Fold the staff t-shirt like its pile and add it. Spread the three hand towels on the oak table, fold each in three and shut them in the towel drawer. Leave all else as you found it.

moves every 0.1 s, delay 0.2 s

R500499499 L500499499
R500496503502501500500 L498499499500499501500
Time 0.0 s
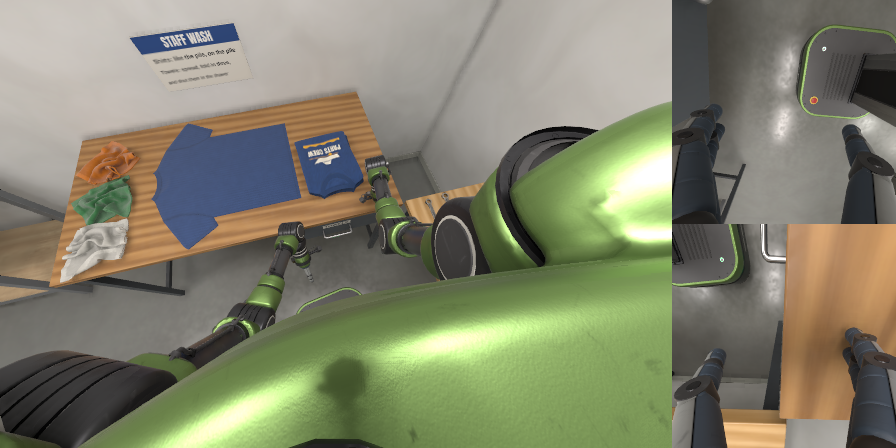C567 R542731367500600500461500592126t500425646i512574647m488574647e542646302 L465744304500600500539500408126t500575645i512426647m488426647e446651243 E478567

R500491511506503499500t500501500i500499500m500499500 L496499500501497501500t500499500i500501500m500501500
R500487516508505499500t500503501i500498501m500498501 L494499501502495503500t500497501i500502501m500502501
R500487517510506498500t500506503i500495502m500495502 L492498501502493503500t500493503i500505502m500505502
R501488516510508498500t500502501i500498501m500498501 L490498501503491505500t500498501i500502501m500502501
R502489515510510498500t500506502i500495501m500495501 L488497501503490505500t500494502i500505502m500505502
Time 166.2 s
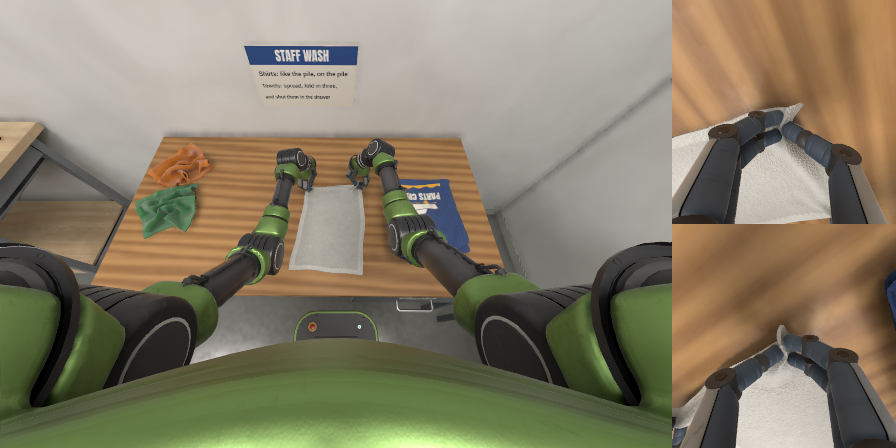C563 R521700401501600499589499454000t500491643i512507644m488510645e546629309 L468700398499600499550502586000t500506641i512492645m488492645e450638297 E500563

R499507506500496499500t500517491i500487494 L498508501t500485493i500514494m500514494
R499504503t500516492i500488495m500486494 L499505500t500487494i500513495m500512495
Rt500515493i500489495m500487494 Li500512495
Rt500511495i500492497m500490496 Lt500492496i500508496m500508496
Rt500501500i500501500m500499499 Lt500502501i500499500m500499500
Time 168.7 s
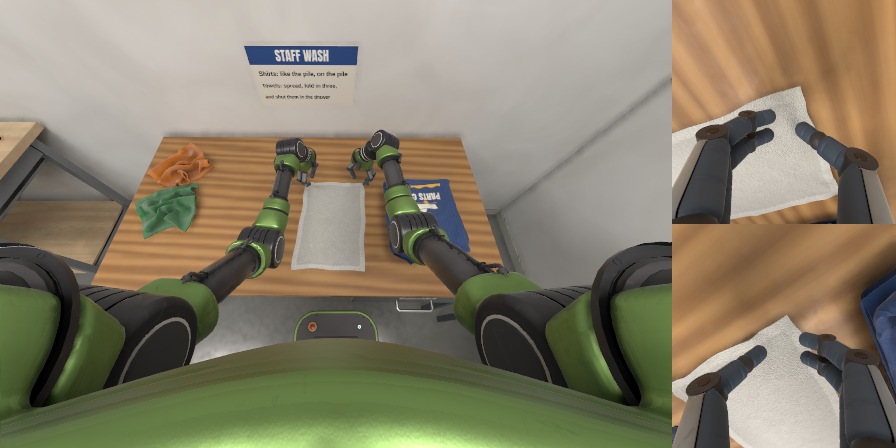C563 R523691403502600500589498453035t500473645i512525646m488525646e547630308 L468690401499600499551501586022t500522643i512482645m488482645e450635300 E500563

R501476491500508501500m500501500 L486476493i500497500
hold
R500496497
hold
hold
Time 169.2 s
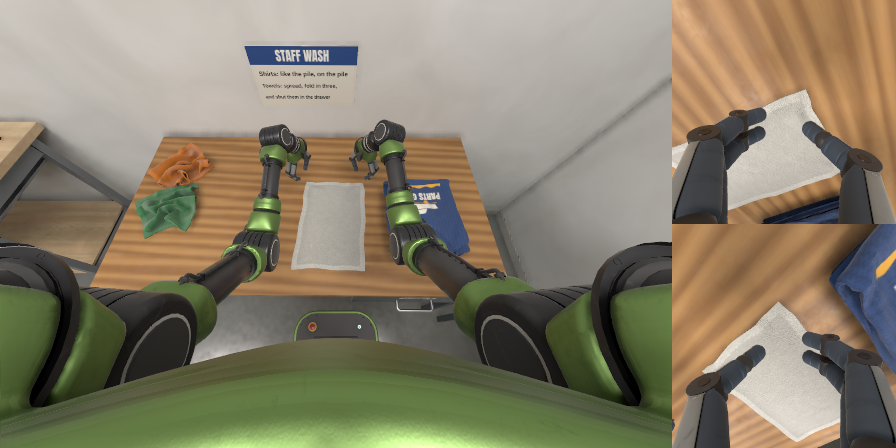C563 R524677399500600500580500440040t500471646i512528646m488528647e548634303 L461677398500600500556500583040t500529645i512472647m488472647e447637298 E500563

hold
B501502501
B502507503
B504515506
L498500499500500499500 B507523509
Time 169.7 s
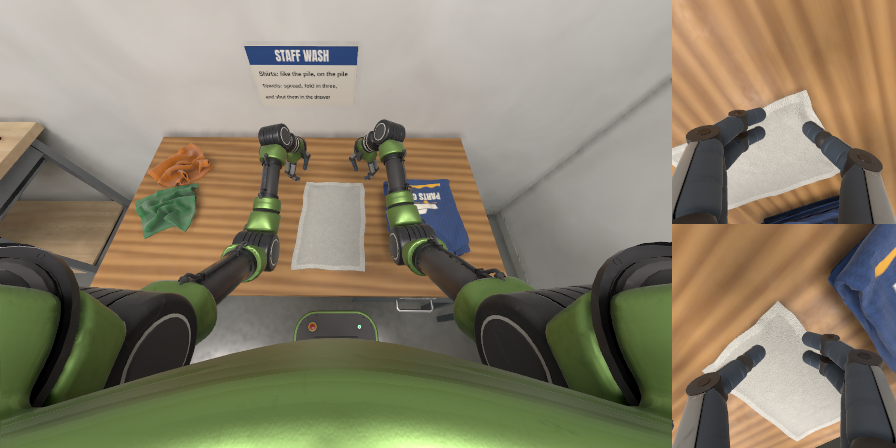C563 R524677399500600500580500440040t500471646i512528646m488528646e547634303 L461676398499600500556500583040t500529645i512472647m488472647e446637298 E500563

B510530513
B512537516
B514544519
B515550521
B516555523
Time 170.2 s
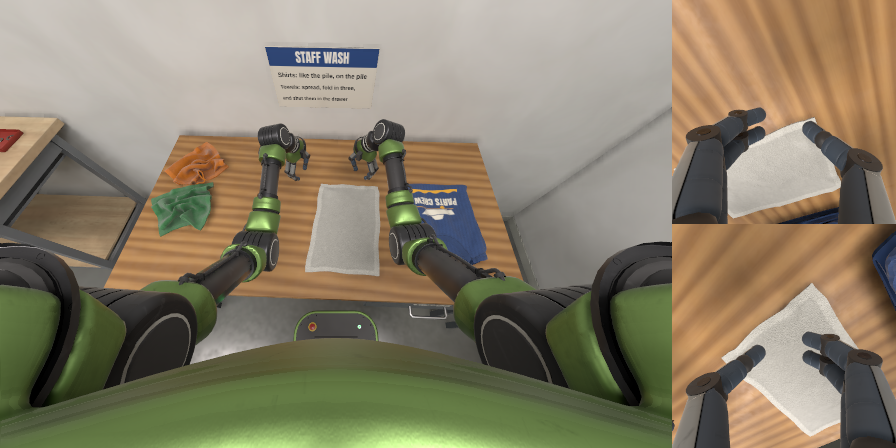C563 R523677399500600500580500440040t500471646i512528646m488528646e546634304 L461676398500600500556500583040t500529645i512472647m488472647e446637299 E500563

B518559525
B519562526
B520565528
B520567529
B520568529
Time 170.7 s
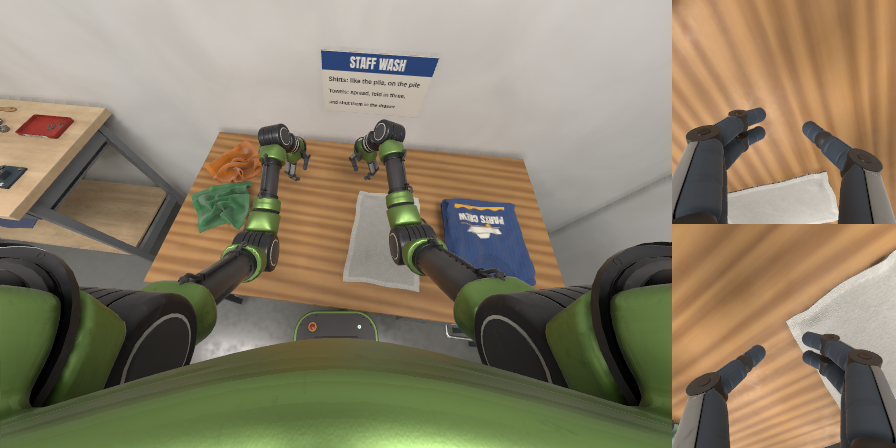C563 R523677399500600500580500440040t500471646i512528646m488528646e547634303 L461676398500600500556500583040t500529645i512472647m488472647e446637298 E500563

B520568528
B520567528
B520565528
B519562527
B518559525
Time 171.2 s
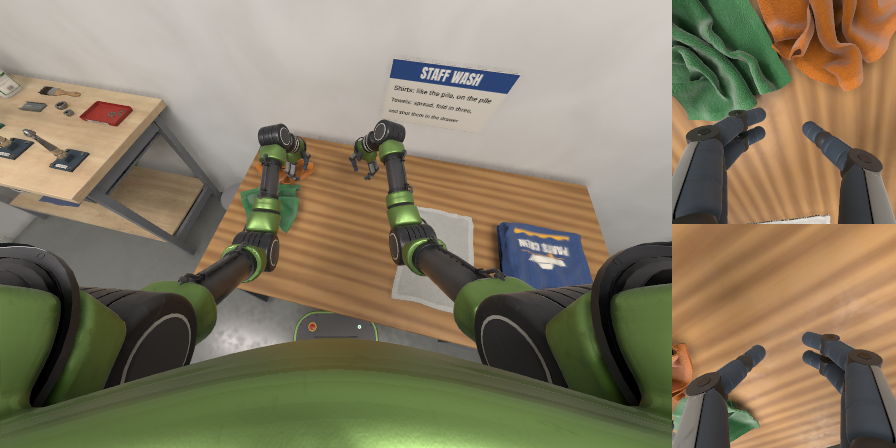C563 R524677399500600500580500440040t500471646i512528646m488528646e548634303 L461676398500600500556500583040t500529645i512472647m488472647e447637298 E500563

B516554523
B515549521
B513543518
B511536515
B509529512
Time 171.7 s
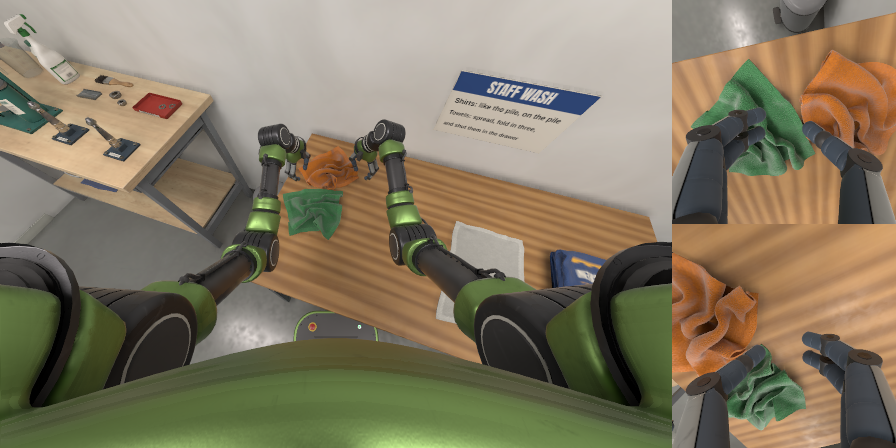C563 R524677399500600500580500440040t500471646i512528646m488528646e549634303 L462677398500600500556500583040t500529645i512472647m488472647e448637298 E500563

B507522510
B505514506
B502506503
hold
hold
